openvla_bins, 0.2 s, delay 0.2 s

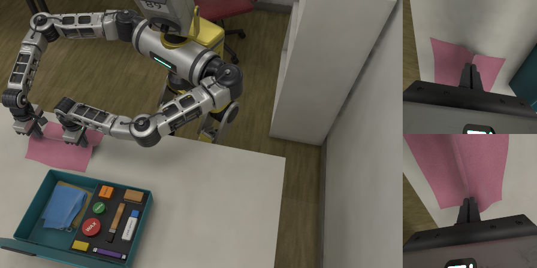R -620 3 1317, 0 57 82, -21 80 -56, 2. L -438 36 1292, 0 56 83, -21 81 -55, 2. Base. Camera 1132, 0 -57 -82

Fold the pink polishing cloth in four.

131 125 117 128 128 128 0 131 125 117 128 128 128 5 128 128 128
